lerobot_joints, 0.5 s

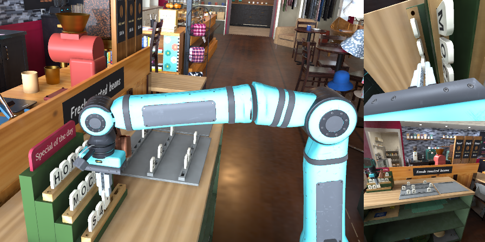R joints -35 4 93 -4 83 101, 593 353 97, 2 -6 -100, 91 41 -1, 7. Base. Camera -20 912 624, 52 -77 -36, -82 -57 5
{"j1.pos": -34.9, "j2.pos": 4.3, "j3.pos": 93.2, "j4.pos": -3.8, "j5.pos": 83.4, "j6.pos": 101.2, "grip.pos": 6, "forward.pos": 0.0, "left.pos": 0.0, "turn_left.pos": 0.0}

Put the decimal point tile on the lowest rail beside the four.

{"j1.pos": -35.3, "j2.pos": 4.0, "j3.pos": 93.9, "j4.pos": -4.6, "j5.pos": 82.1, "j6.pos": 101.8, "grip.pos": 0, "forward.pos": 0.0, "left.pos": 0.0, "turn_left.pos": 0.0}
